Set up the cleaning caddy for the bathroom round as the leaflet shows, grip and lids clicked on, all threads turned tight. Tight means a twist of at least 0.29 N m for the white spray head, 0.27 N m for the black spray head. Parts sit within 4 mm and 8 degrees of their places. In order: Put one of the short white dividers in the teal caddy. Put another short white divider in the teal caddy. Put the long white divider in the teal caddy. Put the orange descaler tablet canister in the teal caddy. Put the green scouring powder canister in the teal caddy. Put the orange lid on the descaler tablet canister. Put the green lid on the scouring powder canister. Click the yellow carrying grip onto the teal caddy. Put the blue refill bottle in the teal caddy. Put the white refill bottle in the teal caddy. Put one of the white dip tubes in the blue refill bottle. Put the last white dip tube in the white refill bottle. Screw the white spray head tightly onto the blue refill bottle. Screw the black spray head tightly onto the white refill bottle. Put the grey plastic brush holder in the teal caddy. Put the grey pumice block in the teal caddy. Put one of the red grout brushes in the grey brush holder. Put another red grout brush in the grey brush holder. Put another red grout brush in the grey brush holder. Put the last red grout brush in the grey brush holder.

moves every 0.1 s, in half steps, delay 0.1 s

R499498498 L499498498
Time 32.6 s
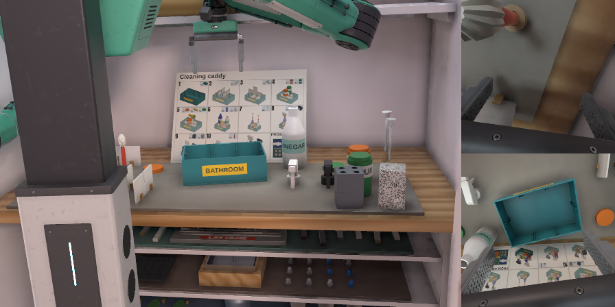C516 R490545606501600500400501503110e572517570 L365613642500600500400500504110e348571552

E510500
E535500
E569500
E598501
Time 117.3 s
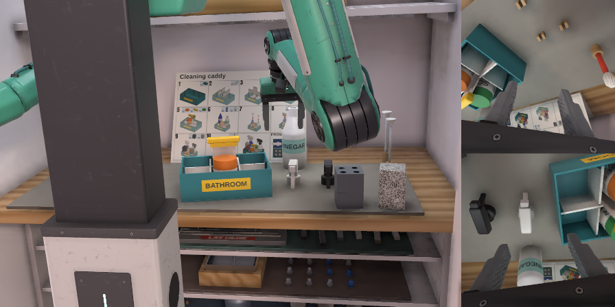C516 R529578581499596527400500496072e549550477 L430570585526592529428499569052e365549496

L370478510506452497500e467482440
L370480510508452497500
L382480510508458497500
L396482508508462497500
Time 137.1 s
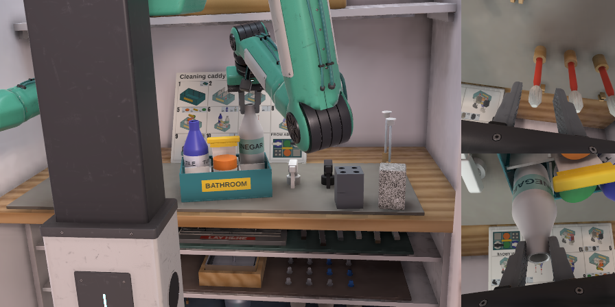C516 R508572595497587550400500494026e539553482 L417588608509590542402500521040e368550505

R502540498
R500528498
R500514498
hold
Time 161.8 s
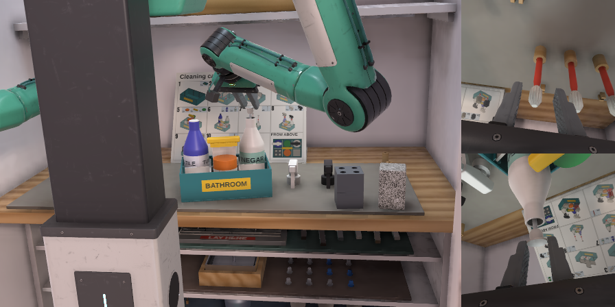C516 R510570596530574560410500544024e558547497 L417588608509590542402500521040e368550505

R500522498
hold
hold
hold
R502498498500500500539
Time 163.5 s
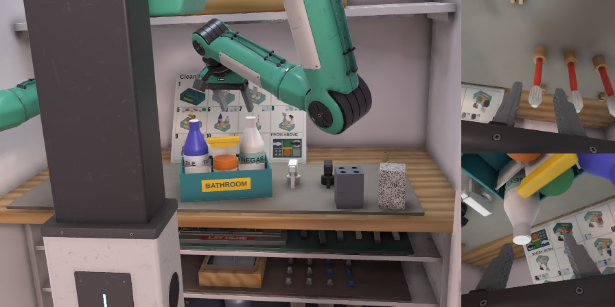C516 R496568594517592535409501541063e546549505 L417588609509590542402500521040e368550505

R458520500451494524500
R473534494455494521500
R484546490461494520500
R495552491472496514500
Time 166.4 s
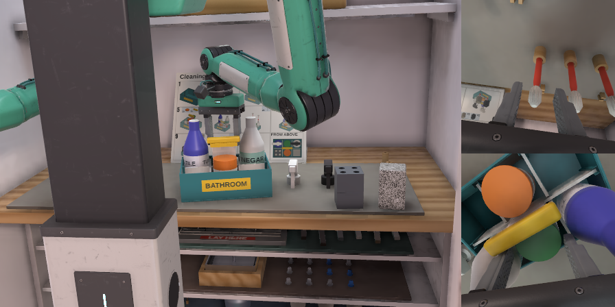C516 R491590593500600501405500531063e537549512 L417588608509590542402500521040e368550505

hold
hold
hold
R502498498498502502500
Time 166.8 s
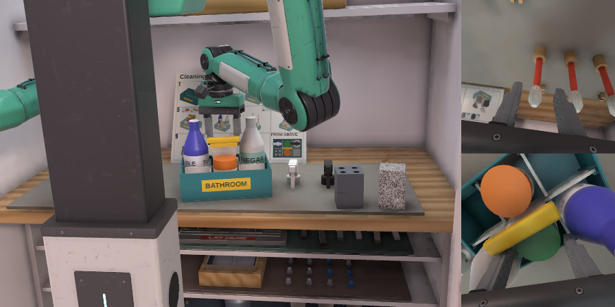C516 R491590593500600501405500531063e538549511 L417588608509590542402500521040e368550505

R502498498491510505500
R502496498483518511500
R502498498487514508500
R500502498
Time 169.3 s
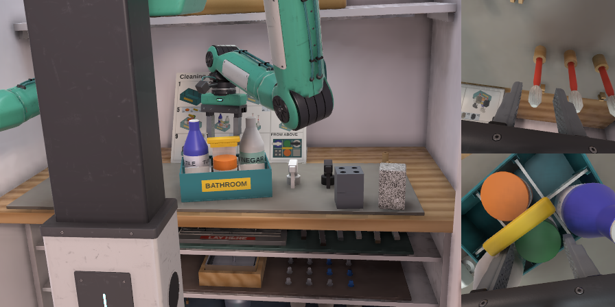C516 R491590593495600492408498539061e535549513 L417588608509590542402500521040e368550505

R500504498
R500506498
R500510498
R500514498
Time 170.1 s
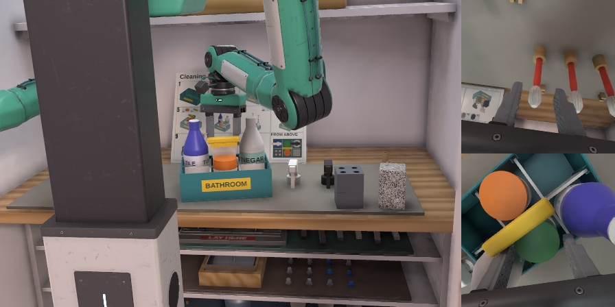C516 R490590593495600491408499539061e534549513 L417588609509590542402500521040e368550505

hold
hold
hold
R502498500500500500497
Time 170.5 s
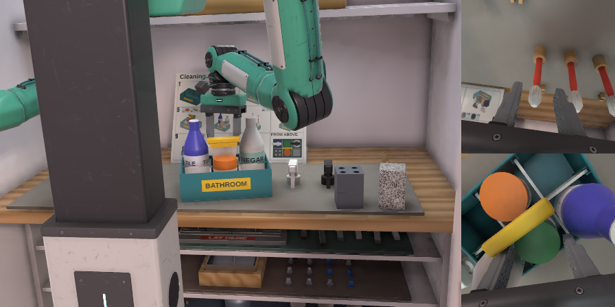C516 R490590593495600492408498539061e534549513 L417588608509590542402500521040e368550505

R504498497
R502498498502500500497
R502498498502500500497
R500500498500500500497
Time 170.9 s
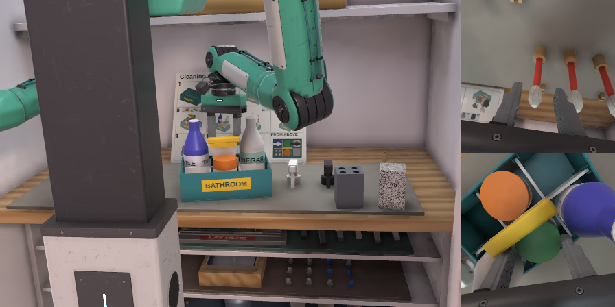C516 R491590593495600492408499539054e535549513 L417588608509590542402500521040e368550505

R500502498500500500497
R500502498
hold
hold
R500498498500500500509
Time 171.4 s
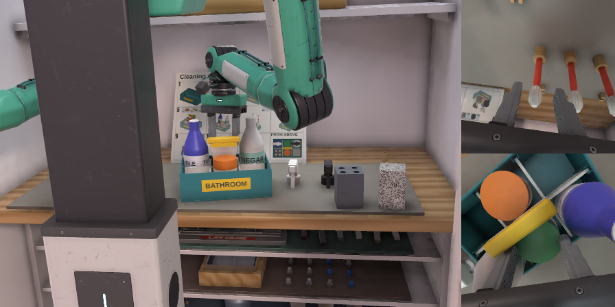C516 R491590593495600492408499539052e535549513 L417588608509590542402500521040e368550505

R500494498
R500492500
R500492500500498502500
R501494496498488502500
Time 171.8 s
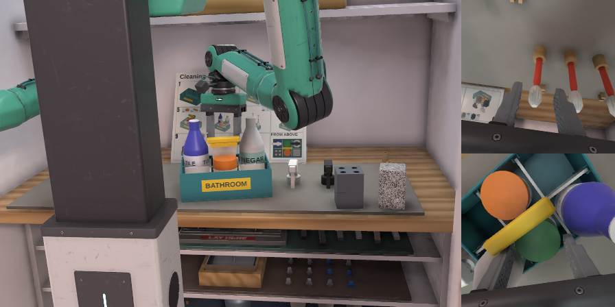C516 R491589593495600492408499539061e535549513 L417588608509590542402500521040e368550505

R501496492494478503500
R500498490492468501500
R500498490490462502500
R500498488490460502500
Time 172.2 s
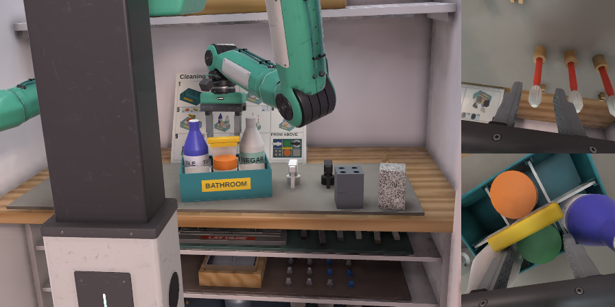C516 R491589592497599486402499518061e537547517 L417588608509590542402500521040e368550505

R502498484490464502500
R502498486492470501500
R500498488494476501500
R501500492496486501500
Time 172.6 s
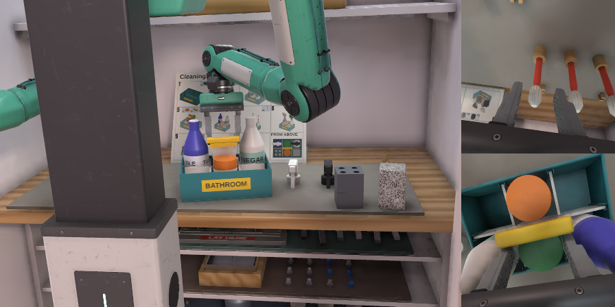C516 R491589589500598480400499496061e539546519 L417588608509590542402500521040e368550505

hold
hold
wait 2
R498498500
R498500500
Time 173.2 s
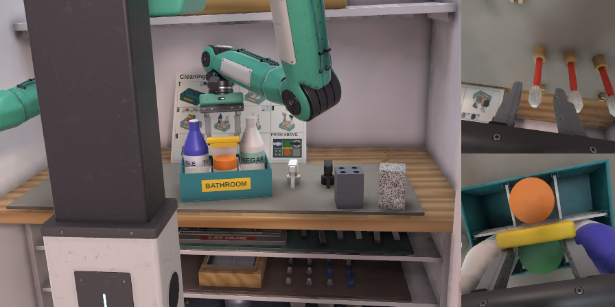C516 R491589589500598479400499494061e539546520 L417588608509590542402500521040e368550505

R498502498
R499504496
R501506496
R501506496
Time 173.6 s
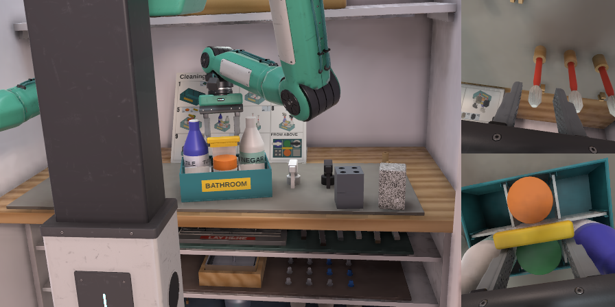C516 R491590589500598479400499494061e539546520 L417588608509590542402500521040e368550505

R501506496
hold
R502502498
hold
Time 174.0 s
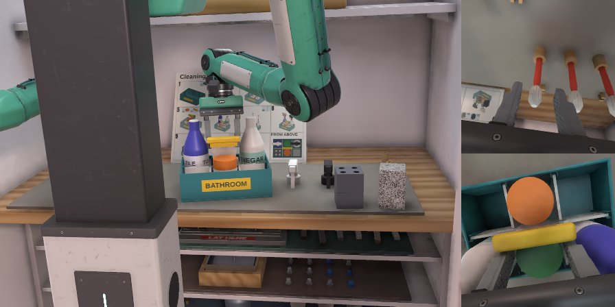C516 R491591589500598479400499494061e539546519 L417588608509590542402500521040e368550505

hold
R500498498
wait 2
R502498498500500500495
hold
R500498498500500500495
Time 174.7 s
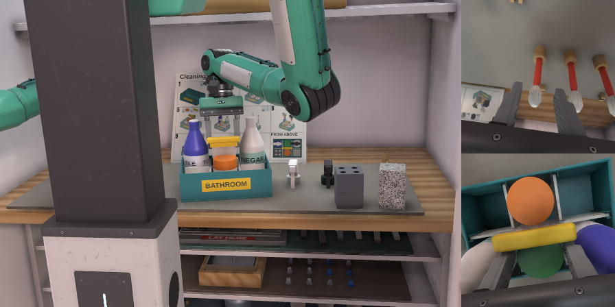C516 R491592589500598479400499494058e539546519 L417588608509590542402500521040e368550505

hold
R500498498500500500495
R500498498500500500504
hold
R500494498
R500492500
R500492502
R501494504
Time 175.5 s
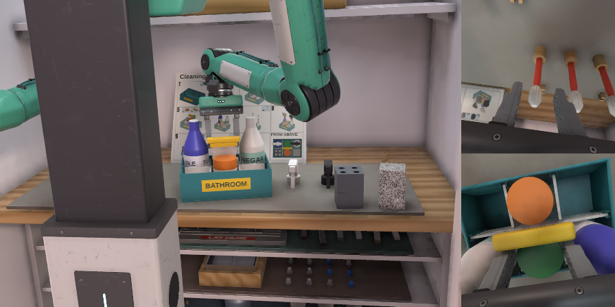C516 R491591589500598479400499494058e539546520 L417588608509590542402500521040e368550505

R501496504
R501498504
hold
hold
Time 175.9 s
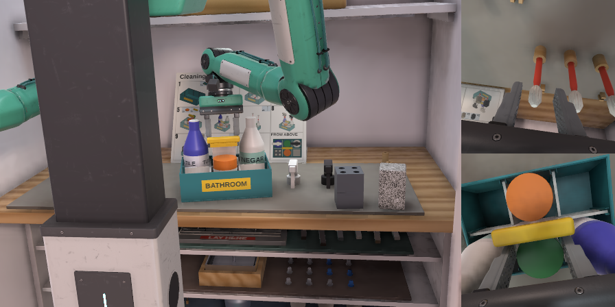C516 R491591590500598479400499494058e539545521 L417588608509590542402500521040e368550505

R500500498
R500502498
hold
R502498498
hold
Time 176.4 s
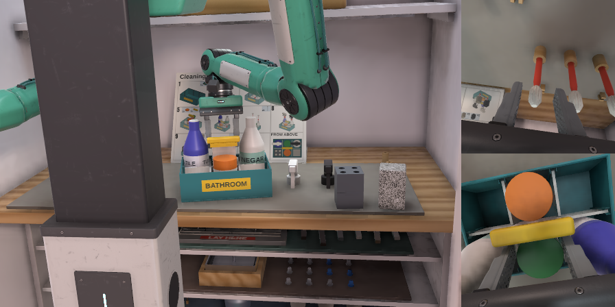C516 R490591590500598479400499494058e539545521 L417588608509590542402500521040e368550505

hold
R500500498502500500510
R500502498502500500504
R500502498500500500500
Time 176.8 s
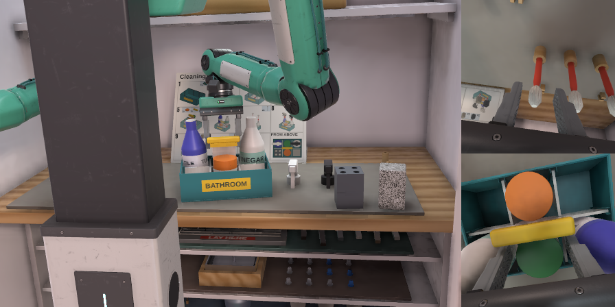C516 R490592590500598479400499494062e539546520 L417588608509590542402500521040e368550505

R502500498
R500490500
R500476502
R501460506
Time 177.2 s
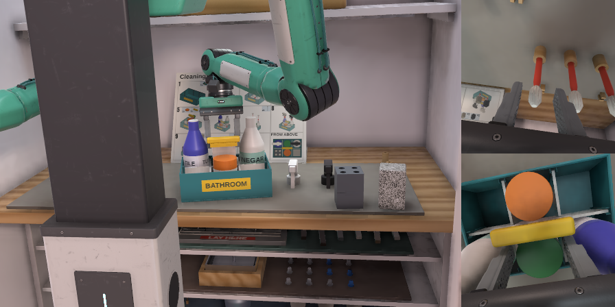C516 R490590591500598479400499494062e539545521 L417588608509590542402500521040e368550505

R501448508e506488523
R502446510e519482531
R502450510e528476536
R501464506e523480529
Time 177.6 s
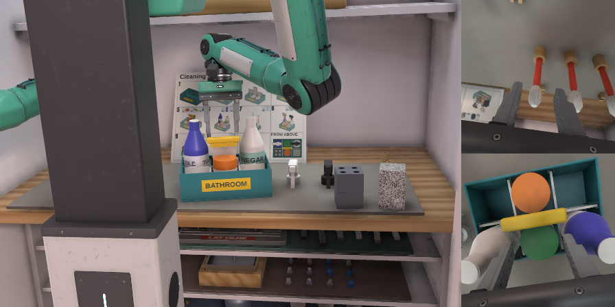C516 R490580593500598479400499494062e542542526 L417588608509590542402500521040e368550505

R502482502e511490517
Re503498506
hold
hold
R505470503502504500482e519484519
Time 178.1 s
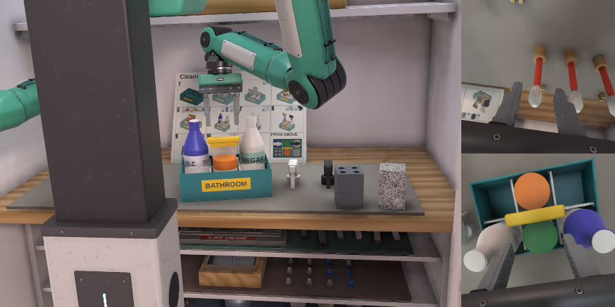C516 R491577593500598479400499494062e544541528 L417588608509590542402500521040e368550505

R513442508506506499500e546468534
R539424506510508498500e580452534
R566426496510508498500e607442522
R594450482510508500500e635430500
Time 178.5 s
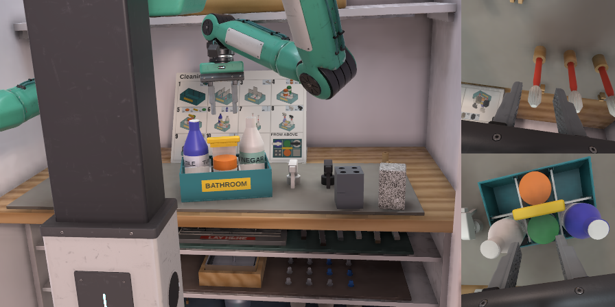C516 R496566594501599484400500498044e558532534 L417588609509590542402501521040e368550505

R610482467510508500500e652418475
R617512460510508500500e647418453
R610530465510510500500e612442436
R592562480510510500500e569476433
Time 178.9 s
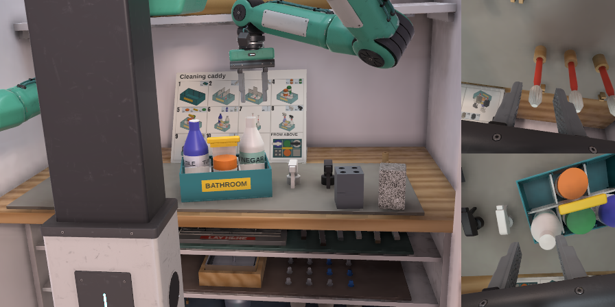C516 R518564589500600492400500504044e587518525 L417588608509590542402500521040e368550505

R566588496510508500500
R550596507508506501500e505520455
R540588510508506499500e493524465
R529570508508506499500
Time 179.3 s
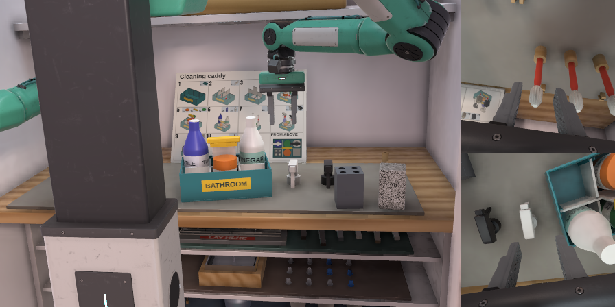C516 R532582589499600498401499510044e590520515 L417588608509590542402500521040e368550505

R523552503506504499500
R512528500
hold
hold
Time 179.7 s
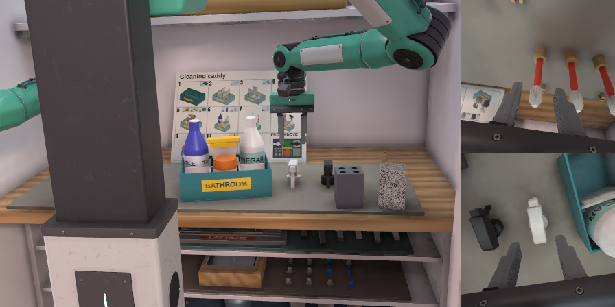C516 R536591590499600501401499513044e590521513 L417588608509590542402500521040e368550505

hold
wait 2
R498496500
hold
hold
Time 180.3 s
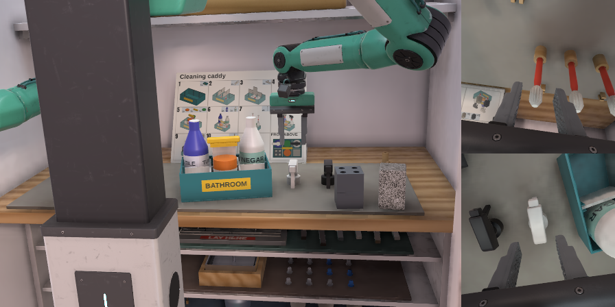C516 R536591590499600501401499513044e589521513 L417588608509590542402500521040e368550505

hold
R498528498
R498558498
R497572496
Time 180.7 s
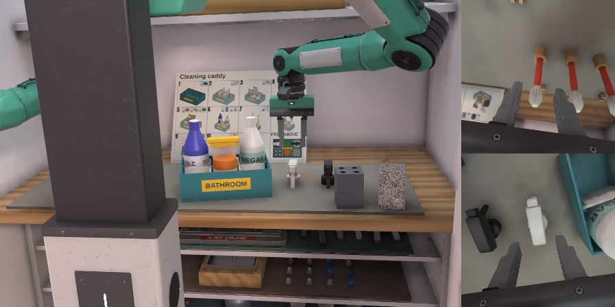C516 R536599590499600501401499513044e587523513 L417588608509590542402500521040e368550505

R500566498
R500554498
R500538498
R498520498
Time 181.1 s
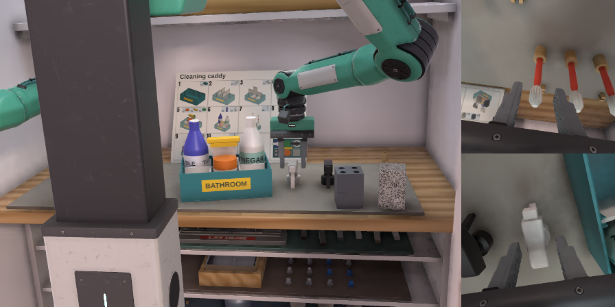C516 R536609590499600501401499513044e584527513 L417588608509590542402500521040e368550505

hold
hold
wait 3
R502498498
hold
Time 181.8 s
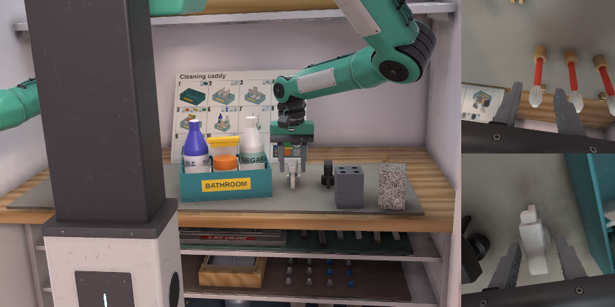C516 R536610590499600501401499513044e583527513 L417588608509590542402500521040e368550505

hold
hold
R500498498500502500460
R500498498500502500460
R500498498500500500467
